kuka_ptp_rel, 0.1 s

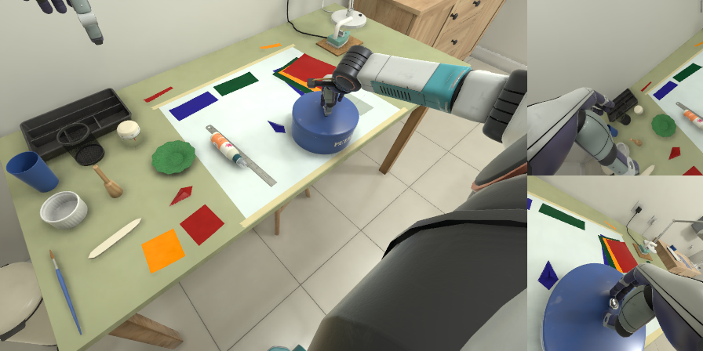R joints 11 67 -24 81 37 -49 58, 471 -588 104, 0 0 -100, 76 -65 0, 30, tips 15 25 122, 21 70 123, 4 71 123, -12 71 120, -27 73 108. L joints 96 8 -75 89 58 -98 74, 548 -96 469, 0 0 -100, -100 0 0, 93, tips 15 10 122, 21 -103 119, 4 -105 123, -13 -106 119, -28 -102 98. Torso joints 479. Camera 93 -46 638, 45 -37 -81, -63 -78 0

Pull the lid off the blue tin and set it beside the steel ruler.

R: PTP_REL {A1 -0.05, A2 0.03, A3 0.03, A4 0.05, A5 -0.01, A6 0.00, A7 0.04}
R: GRIP(29.8)
R: SET_index({index_x 0.0, index_y -1.5, index_z 0.0})
R: SET_middle({middle_x 0.0, middle_y -1.0, middle_z 0.0})
R: SET_ring({ring_x 0.0, ring_y -1.5, ring_z 0.0})
L: PTP_REL {A1 0.01, A2 0.02, A3 0.01, A4 0.05, A5 0.00, A6 -0.02, A7 0.03}
